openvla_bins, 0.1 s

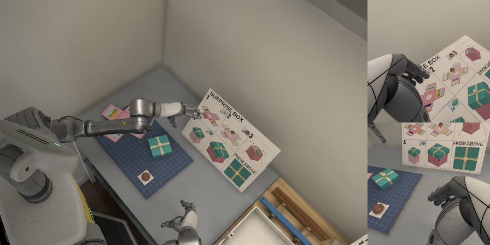R -40 364 1229, -61 10 78, 66 -49 57, 104, tips 9 -10 133, 25 112 135, 7 113 135, -11 113 131. L 12 -5 1377, 49 42 77, -85 42 32, 104, tips 9 10 133, 25 -112 135, 6 -113 135, -11 -113 131. Base. Camera 1393, 10 -50 -86

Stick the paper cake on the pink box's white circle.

128 128 128 128 128 128 255 128 128 128 128 128 128 128 128 128 128 128 128 128 128 128 128 128 128 255 128 128 128 128 128 128 128 128 128 128 128 128 128 126 133
